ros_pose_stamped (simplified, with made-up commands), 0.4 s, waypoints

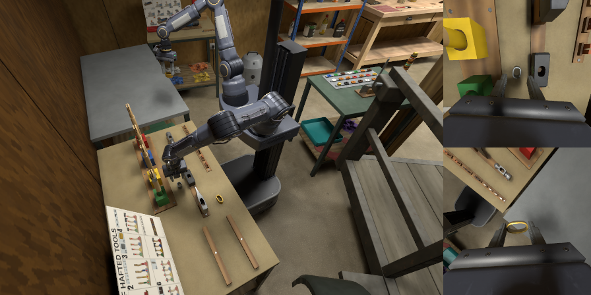R 374 -429 1083, 12 12 -99, 71 -71 0, 46. L 550 130 808, -1 -13 -99, -99 12 0, 43. Base. Camera 622 800 1746, -30 -60 -74, -89 45 -1
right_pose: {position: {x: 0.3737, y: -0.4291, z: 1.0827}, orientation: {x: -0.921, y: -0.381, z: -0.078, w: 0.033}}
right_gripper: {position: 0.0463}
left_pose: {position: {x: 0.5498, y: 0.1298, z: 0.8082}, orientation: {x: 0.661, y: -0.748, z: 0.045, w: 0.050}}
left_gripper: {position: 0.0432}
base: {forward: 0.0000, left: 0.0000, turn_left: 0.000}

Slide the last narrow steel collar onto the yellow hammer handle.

right_pose: {position: {x: 0.3736, y: -0.4290, z: 1.0829}, orientation: {x: -0.921, y: -0.381, z: -0.078, w: 0.033}}
right_gripper: {position: 0.0363}
left_pose: {position: {x: 0.5501, y: 0.1304, z: 0.7727}, orientation: {x: 0.661, y: -0.748, z: 0.045, w: 0.050}}
base: {forward: 0.0002, left: -0.0002, turn_left: 0.001}
